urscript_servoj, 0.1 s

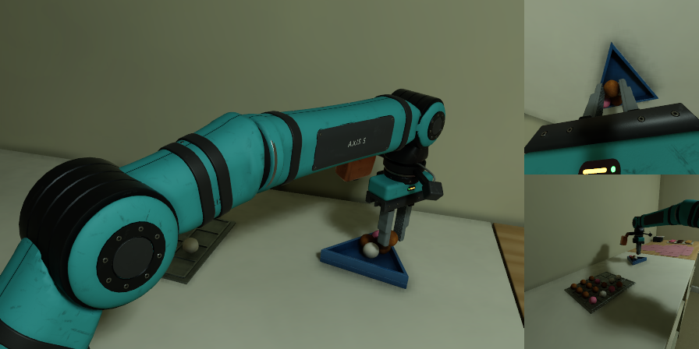R joints 12 36 59 0 86 -79, 977 -200 71, 0 0 -100, -92 40 0, 27. Camera 166 -444 558, 76 49 -42, 56 -83 5
servoj([0.2154, 0.6229, 1.0211, 0.0014, 1.4930, -1.3747])
rq_move(192)

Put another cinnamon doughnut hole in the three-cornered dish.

servoj([0.2174, 0.6252, 1.0171, 0.0035, 1.4958, -1.3820])
rq_move(193)
